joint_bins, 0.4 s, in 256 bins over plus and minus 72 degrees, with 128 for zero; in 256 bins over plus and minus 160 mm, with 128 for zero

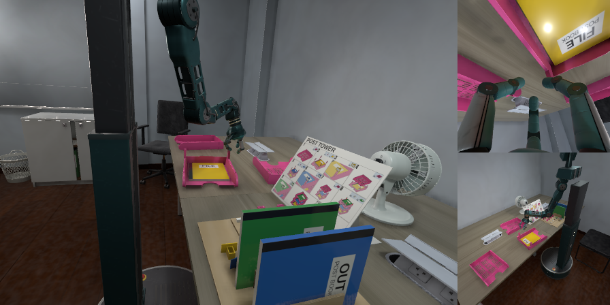R joints -47 14 87 -24 -95 -60, 403 323 890, 16 44 -88, -37 86 36, 36, tips 0 -27 153, 22 13 152, -23 13 153. Torso joints 789. Base. Camera 29 -840 1211, 27 92 -27, 96 -26 7

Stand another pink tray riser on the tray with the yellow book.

154 107 152 151 122 177 62 128 128 128 128 128 128 128 128 128 128 128 128 128
